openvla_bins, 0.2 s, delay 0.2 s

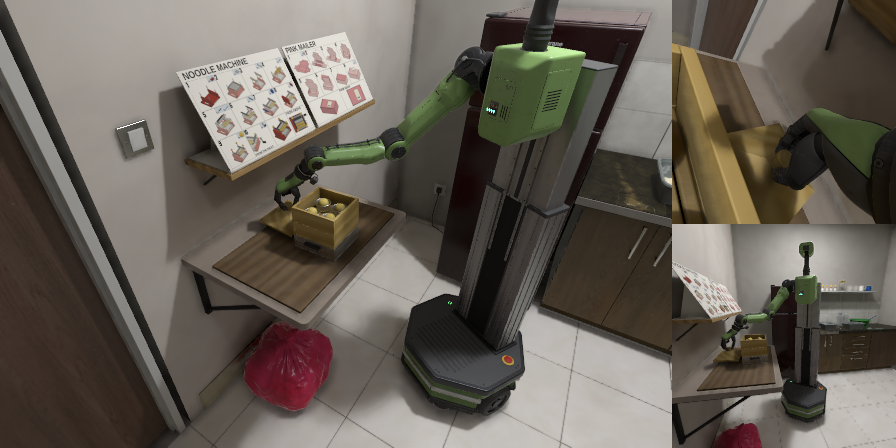R -175 -68 1379, 0 74 67, -100 2 -2, 18, tips 15 29 124, 24 62 125, 6 63 125, -10 43 56. Base. Camera 828, -1 -82 -57

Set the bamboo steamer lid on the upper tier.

146 104 153 144 133 129 7 128 128 128 128 128 128 128 128 129 128 128 128 128 128 128
